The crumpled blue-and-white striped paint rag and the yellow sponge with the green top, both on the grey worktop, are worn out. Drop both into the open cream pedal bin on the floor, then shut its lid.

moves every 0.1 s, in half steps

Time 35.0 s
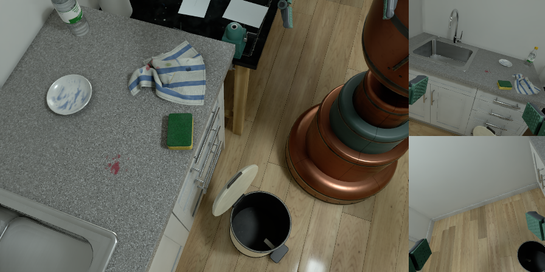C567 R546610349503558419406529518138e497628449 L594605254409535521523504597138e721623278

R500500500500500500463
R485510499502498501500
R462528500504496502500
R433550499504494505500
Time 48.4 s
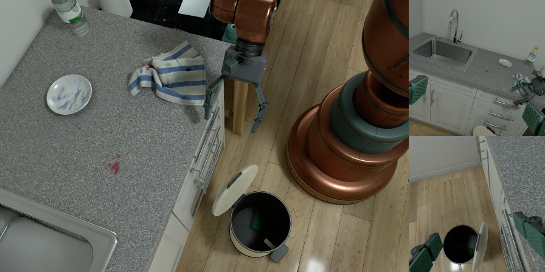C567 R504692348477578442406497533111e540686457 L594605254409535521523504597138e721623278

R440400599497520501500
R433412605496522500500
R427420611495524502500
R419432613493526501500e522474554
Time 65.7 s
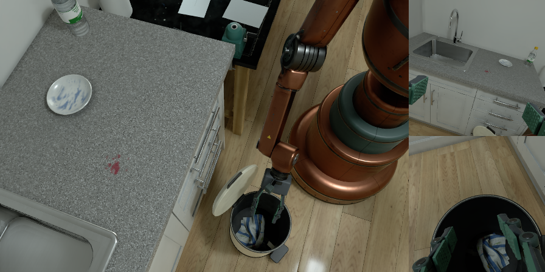C567 R536822308476575438406497533069e559704403 L594605254409535521523504597138e721623278

R470446484
R452418480497498501500
R439396480496498503460e522508566
R431384489496498503460
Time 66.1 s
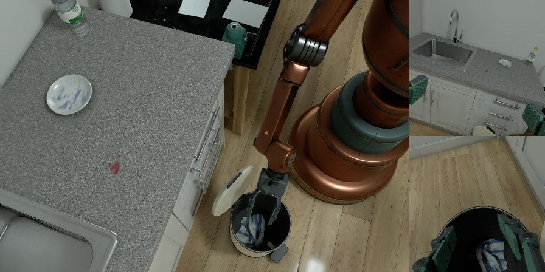C567 R530812306477575438405497532069e562705411 L594605254409535521523504597138e721623278

R429378497496498503460
R432380514498498504460
R437380531498498504460
R445386550496498503460
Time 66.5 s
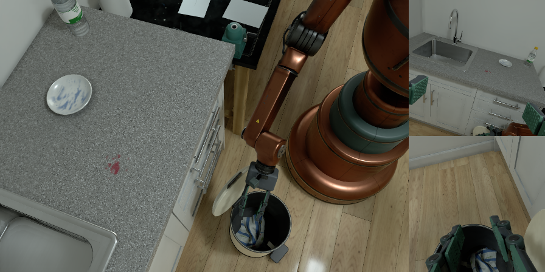C567 R520793306476574437405496531041e563705422 L594605254409535521524504597138e721623278

R453392570497498501460
R461404588497498501500
R473416601497498501500
R482432605
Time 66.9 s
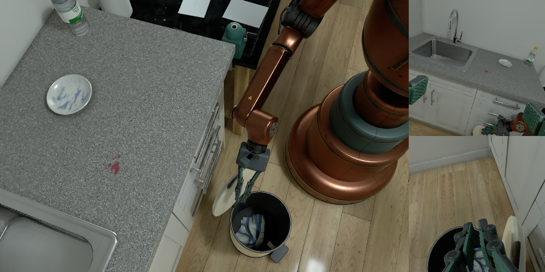C567 R513777319476573436405496531005e562702438 L594605254409535521524504597138e721623278

R491446605497496501500
R496460595
R498472578
R501482550
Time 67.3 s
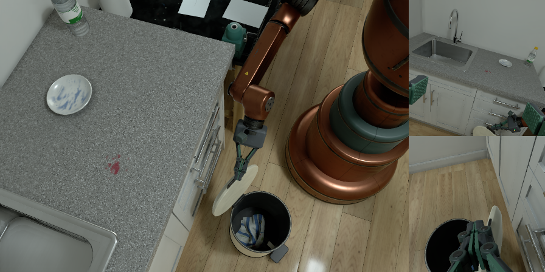C567 R511770334477572435404495529000e561697454 L594605254409535521523504597138e721623278

hold
hold
hold
hold
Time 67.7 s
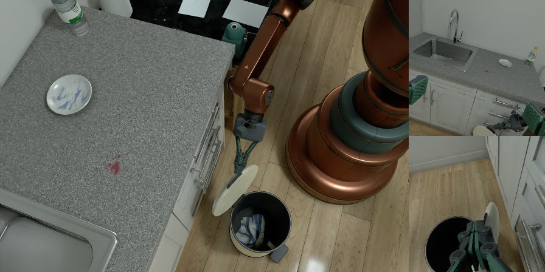C567 R512768337477572435404496529000e561695457 L594605254409535521523504597138e721623278

R494514512499510502500
R486530522501518503500
R478552534501528503500
R474566538501530503500
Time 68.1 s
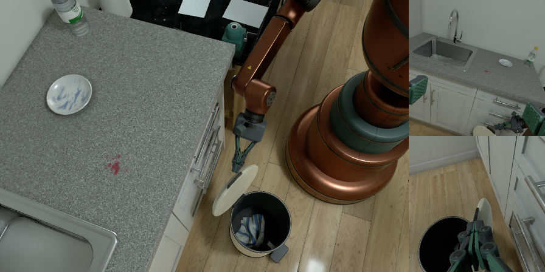C567 R509773340470572437408495538000e565697456 L594605254409535521523504597138e721623278

R475576535502526501500
R485574524502518501500
R517554489502504501500
R551530454502490501500
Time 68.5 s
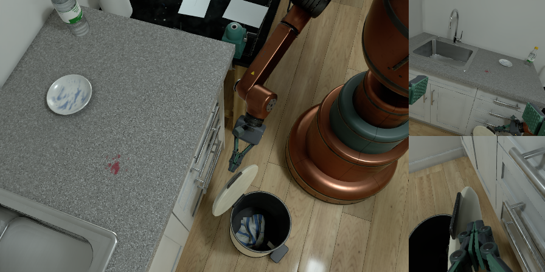C567 R508784343465572440411494545000e571700452 L594605254409535521523504597138e721623278

R576512427502480501500
R582506419500476500500
R581510422500474500500
R573514428500474500500
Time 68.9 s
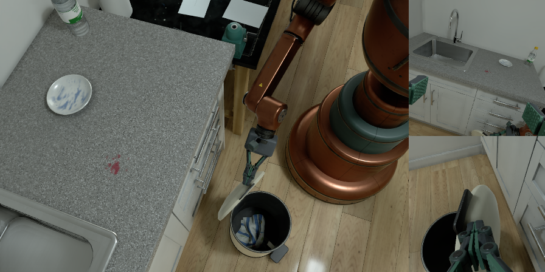C567 R521785331472572437406493534000e572702447 L594605254409535521523504597138e721623278

R567520436500474500500
R563524438500474500500
R562530442501474498500
R556528443501476498500
